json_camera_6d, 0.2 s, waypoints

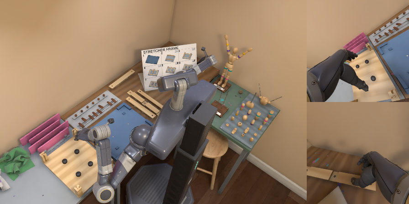R 366 -322 2357, -59 23 77, 63 -47 62, 31, tips 14 15 124, 15 79 125, 6 44 74, -10 40 66, -21 39 60. L -347 215 1585, -9 65 75, 82 48 -32, 96, tips 15 12 123, 21 -106 124, 4 -106 125, -13 -107 122, -28 -104 102. Base. Camera 1571, 9 -65 -76
{"right": {"position": [0.366, -0.322, 2.357], "rotation": [-0.510, -0.850, -0.134, 0.626, -0.474, 0.619], "gripper": 0.031, "thumb": [0.014, 0.015, 0.124], "index": [0.015, 0.079, 0.125], "middle": [0.006, 0.044, 0.074], "ring": [-0.010, 0.040, 0.066], "little": [-0.021, 0.039, 0.060]}, "left": {"position": [-0.347, 0.215, 1.585], "rotation": [0.568, -0.591, 0.573, 0.818, 0.478, -0.319], "gripper": 0.096, "thumb": [0.015, 0.012, 0.123], "index": [0.021, -0.106, 0.124], "middle": [0.004, -0.106, 0.125], "ring": [-0.013, -0.107, 0.122], "little": [-0.028, -0.104, 0.102]}, "base": [0.000, 0.000, 0.000]}

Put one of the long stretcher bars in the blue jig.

{"right": {"position": [0.368, -0.304, 2.345], "rotation": [-0.552, -0.818, -0.163, 0.598, -0.524, 0.607], "gripper": 0.031, "thumb": [0.014, 0.015, 0.124], "index": [0.015, 0.079, 0.125], "middle": [0.006, 0.044, 0.075], "ring": [-0.010, 0.040, 0.067], "little": [-0.021, 0.039, 0.060]}, "left": {"position": [-0.347, 0.215, 1.585], "rotation": [0.568, -0.591, 0.572, 0.818, 0.478, -0.319], "gripper": 0.096, "thumb": [0.015, 0.012, 0.123], "index": [0.021, -0.106, 0.124], "middle": [0.004, -0.106, 0.125], "ring": [-0.013, -0.107, 0.122], "little": [-0.028, -0.104, 0.102]}, "base": [0.000, 0.000, 0.000]}
